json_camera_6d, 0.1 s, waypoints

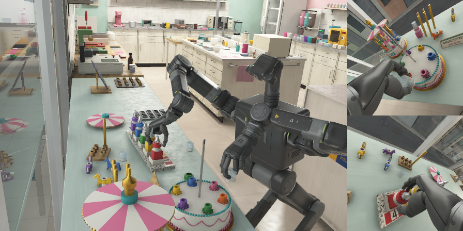R -72 119 1435, -4 94 35, -93 -16 32, 48, tips 15 15 125, 24 78 126, 7 79 126, -10 40 66, -22 40 59. L 198 195 1116, -5 94 34, 78 -18 60, 26, tips 15 -27 124, 24 -67 125, 7 -68 125, -10 -43 56, -22 -41 51. Base. Camera 724, 5 -94 -35
{"right": {"position": [-0.072, 0.119, 1.435], "rotation": [-0.354, 0.312, -0.882, -0.935, -0.156, 0.320], "gripper": 0.048, "thumb": [0.015, 0.015, 0.125], "index": [0.024, 0.078, 0.126], "middle": [0.007, 0.079, 0.126], "ring": [-0.010, 0.040, 0.066], "little": [-0.022, 0.040, 0.059]}, "left": {"position": [0.198, 0.195, 1.116], "rotation": [-0.623, -0.295, 0.725, 0.781, -0.180, 0.598], "gripper": 0.026, "thumb": [0.015, -0.027, 0.124], "index": [0.024, -0.067, 0.125], "middle": [0.007, -0.068, 0.125], "ring": [-0.010, -0.043, 0.056], "little": [-0.022, -0.041, 0.051]}, "base": [0.000, 0.000, 0.000]}

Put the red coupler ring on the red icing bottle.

{"right": {"position": [-0.074, 0.119, 1.437], "rotation": [0.393, 0.331, -0.858, -0.919, 0.099, -0.383], "gripper": 0.049, "thumb": [0.015, 0.014, 0.125], "index": [0.024, 0.078, 0.126], "middle": [0.007, 0.079, 0.126], "ring": [-0.010, 0.040, 0.066], "little": [-0.021, 0.039, 0.060]}, "left": {"position": [0.197, 0.196, 1.116], "rotation": [-0.611, -0.299, 0.733, 0.790, -0.174, 0.588], "gripper": 0.011, "thumb": [0.016, -0.045, 0.119], "index": [0.023, -0.058, 0.123], "middle": [0.006, -0.058, 0.121], "ring": [-0.010, -0.043, 0.056], "little": [-0.021, -0.041, 0.051]}, "base": [0.000, 0.000, 0.000]}
